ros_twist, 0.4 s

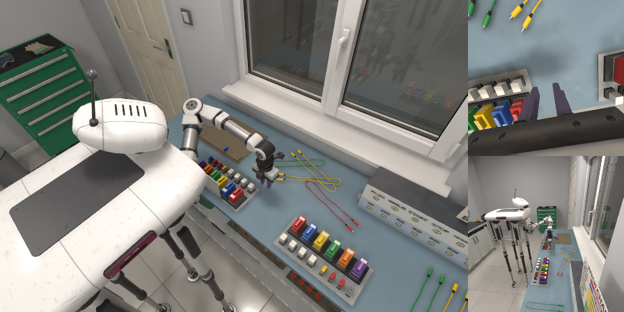R 549 -142 136, 0 -1 -100, -1 -100 1, 26. Base. Camera 6 -587 1127, 43 51 -75, 67 -73 -10

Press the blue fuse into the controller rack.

twist: {linear: {x: 0.077, y: 0.272, z: 0.001}, angular: {x: 0.01, y: -0.02, z: 0.00}}
gripper: {position: 0.026}
cmd_vel: {linear: {x: 0.000, y: 0.000}, angular: {z: 0.000}}
